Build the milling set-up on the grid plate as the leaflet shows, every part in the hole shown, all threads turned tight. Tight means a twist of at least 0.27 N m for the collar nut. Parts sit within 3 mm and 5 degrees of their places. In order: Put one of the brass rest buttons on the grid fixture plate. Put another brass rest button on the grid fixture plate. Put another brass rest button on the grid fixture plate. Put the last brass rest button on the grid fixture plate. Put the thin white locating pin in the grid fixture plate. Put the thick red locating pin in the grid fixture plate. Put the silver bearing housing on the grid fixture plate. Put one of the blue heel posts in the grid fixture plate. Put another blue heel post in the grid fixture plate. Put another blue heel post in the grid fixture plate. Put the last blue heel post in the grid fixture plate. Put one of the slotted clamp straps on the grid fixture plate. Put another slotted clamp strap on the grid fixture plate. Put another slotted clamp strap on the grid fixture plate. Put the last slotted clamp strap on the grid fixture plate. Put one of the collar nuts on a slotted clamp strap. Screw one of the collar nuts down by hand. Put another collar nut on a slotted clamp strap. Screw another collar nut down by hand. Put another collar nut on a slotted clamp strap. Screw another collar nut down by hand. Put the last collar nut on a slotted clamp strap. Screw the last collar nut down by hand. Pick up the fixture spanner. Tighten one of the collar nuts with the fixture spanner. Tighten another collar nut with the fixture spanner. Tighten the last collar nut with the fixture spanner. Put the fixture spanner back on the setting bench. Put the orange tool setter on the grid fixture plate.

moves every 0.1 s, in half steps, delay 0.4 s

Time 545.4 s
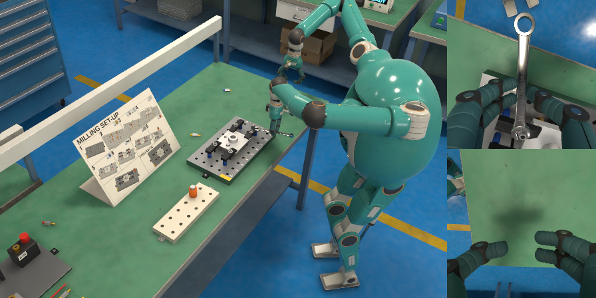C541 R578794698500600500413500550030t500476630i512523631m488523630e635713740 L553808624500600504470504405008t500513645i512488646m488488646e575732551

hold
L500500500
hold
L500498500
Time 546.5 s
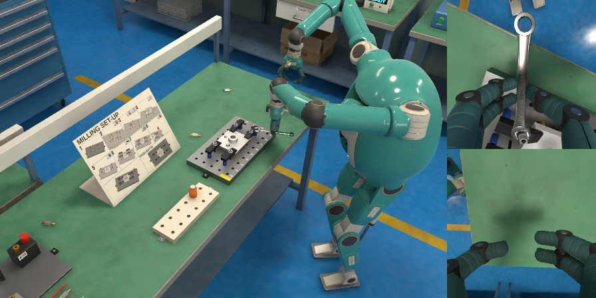C541 R578794698500600500413500550030t500476630i512523631m488523630e635713740 L553809625500600505476505403008t500513645i512488646m488488646e575733553

L491506498
L490504500
L492500501
L494498501
L494498501
L494500501
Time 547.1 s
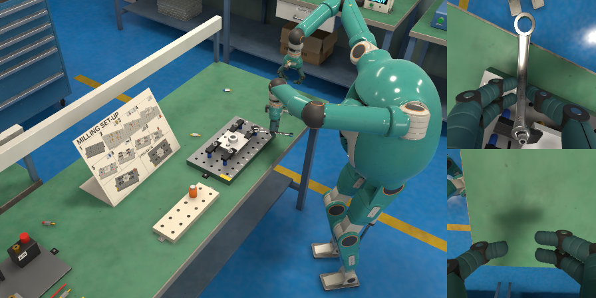C541 R578794698500600500413500550030t500476630i512523631m488523630e635713740 L552810625501600504476504403008t500513645i512488646m488488646e575734553

L496500499
L496500499
L496500499
L494500501
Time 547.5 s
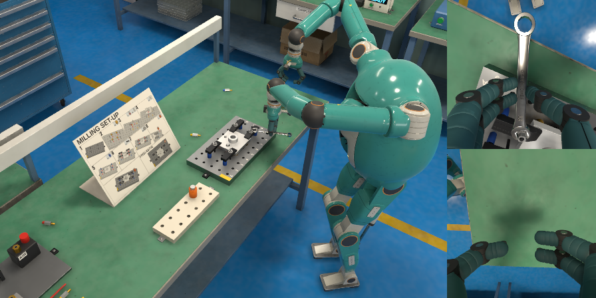C541 R578794698500600500413500550030t500476630i512523631m488523630e635713740 L550810625501600504476504403008t500513645i512488646m488488646e575734554

L494500501
L492500501
L490500500
L490502500
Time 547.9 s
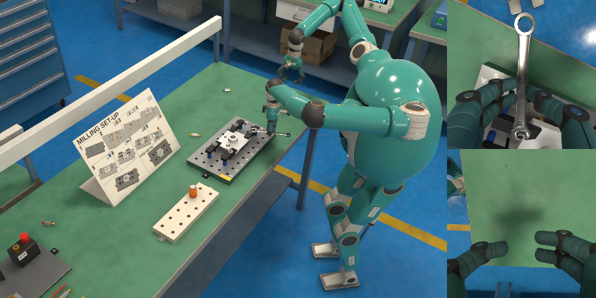C541 R578794698500600500413500550030t500476630i512523631m488523630e635713740 L549810625501600504476504403008t500513645i512488646m488488646e575734554

L493502499
L496500499
hold
hold
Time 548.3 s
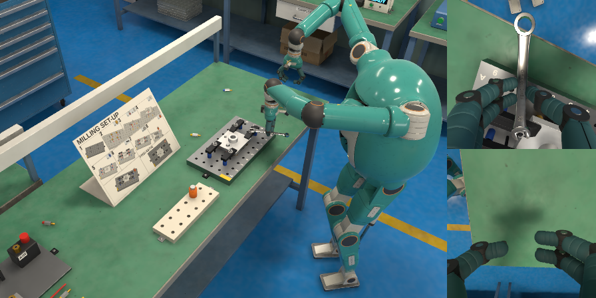C541 R578794698500600500413500550030t500476630i512523631m488523630e635713740 L548810625501600504476504403008t500513645i512488646m488488646e576735555

L496502492500514500500
L494502482498528499500
L492502478498534499500
L491500480500534500500
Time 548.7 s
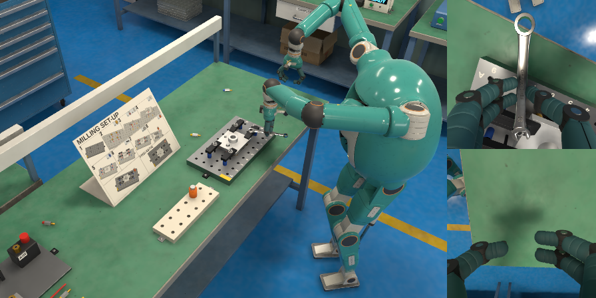C541 R578794698500600500413500550030t500476630i512523631m488523630e635713740 L547810625501600504476504403008t500513645i512488647m488488646e576735555

L490500481500534500500
L488500480500534500500
L487500481500534500500
L485500483500536500500
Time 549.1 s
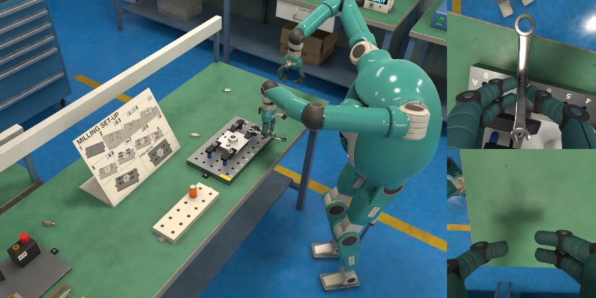C541 R578794698500600500413500550030t500476630i512523631m488523630e635713740 L545810621502600503456504410008t500513645i512488647m488488646e575735553

L484500485498536499500
L483500486498534499500
L484500487500534500500
L483500489500532500500
